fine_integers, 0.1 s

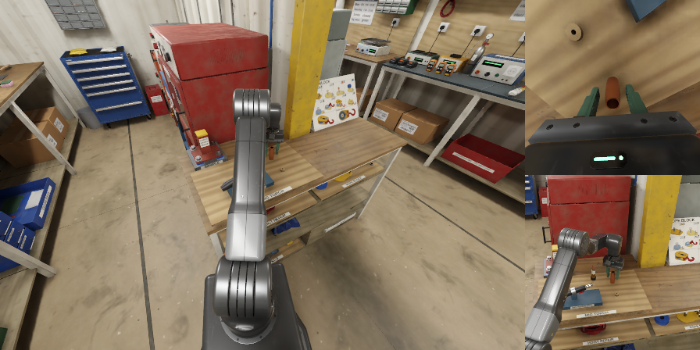R 723 -205 911, 0 0 -100, 17 99 0, 46. Camera -85 -15 1524, 72 -12 -69, -17 -99 0
72299,-20504,91069,-2671,-31294,-17,4560

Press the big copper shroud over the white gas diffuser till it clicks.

72273,-20543,90595,-2674,-31308,-17,4560
